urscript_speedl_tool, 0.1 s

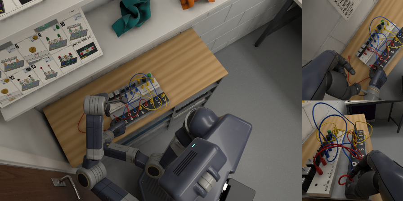R -186 1362 350, -19 75 63, 96 0 29, 0, tips 15 36 124, 16 57 125, 6 43 74, -10 40 66, -21 39 59. L -184 1042 306, 6 95 -29, 20 -30 -93, 12, tips 15 -28 124, 15 -66 125, 6 -43 74, -10 -40 66, -21 -39 60. Base. Camera 1444, 1 95 32, 100 -1 0

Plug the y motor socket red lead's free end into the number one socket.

speedl(in_tool([-0.019, 0.001, 0.006, 0.00, 0.00, 0.00]), a=5) # right
rq_move(254) # right
set_thumb([0.000, 0.012, 0.000]) # right
set_index([-0.001, -0.019, 0.001]) # right
set_middle([0.000, 0.000, 0.000]) # right
set_ring([0.000, 0.000, 0.000]) # right
set_little([0.000, 0.000, 0.000]) # right
speedl(in_tool([0.000, 0.000, 0.000, 0.00, 0.00, 0.00]), a=5) # left
rq_move(225) # left
set_thumb([0.000, 0.000, 0.000]) # left
set_index([0.000, 0.000, 0.000]) # left
set_middle([0.000, 0.000, 0.000]) # left
set_ring([0.000, 0.000, 0.000]) # left
set_little([0.000, 0.000, 0.000]) # left
set_base([0.000, 0.000, 0.00])
